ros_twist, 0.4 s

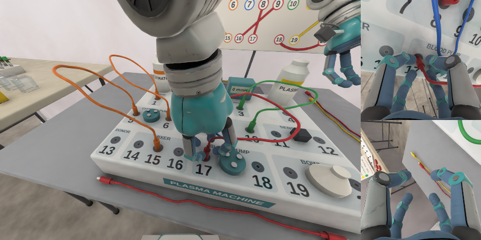R 419 -405 953, -70 -24 -67, 68 -52 -52, 44, tips 0 -29 123, 29 0 123, 0 29 123, -29 0 124. L 298 -48 871, 4 -24 -97, 81 -56 17, 24, tips 0 19 123, 19 0 123, 0 -19 123, -19 0 123. Base. Head 0 41. Camera 161 0 1053, 75 0 -66, 0 -100 0

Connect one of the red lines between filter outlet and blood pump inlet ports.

right_twist: {linear: {x: 0.000, y: 0.000, z: 0.000}, angular: {x: 0.00, y: 0.00, z: 0.00}}
right_gripper: {position: 0.044}
right_thumb: {thumb_x: 0.000, thumb_y: 0.000, thumb_z: 0.000}
right_index: {index_x: 0.000, index_y: 0.000, index_z: 0.000}
right_middle: {middle_x: 0.000, middle_y: 0.000, middle_z: 0.000}
right_ring: {ring_x: 0.000, ring_y: 0.000, ring_z: 0.000}
left_twist: {linear: {x: 0.001, y: -0.002, z: 0.004}, angular: {x: 0.07, y: 0.01, z: 0.00}}
left_gripper: {position: 0.022}
left_thumb: {thumb_x: 0.000, thumb_y: -0.007, thumb_z: -0.002}
left_index: {index_x: -0.005, index_y: 0.000, index_z: 0.000}
left_middle: {middle_x: 0.000, middle_y: 0.007, middle_z: 0.000}
left_ring: {ring_x: 0.006, ring_y: 0.000, ring_z: 0.001}
cmd_vel: {linear: {x: 0.000, y: 0.000}, angular: {z: 0.000}}
head: {pan: 0.00, tilt: 0.00}
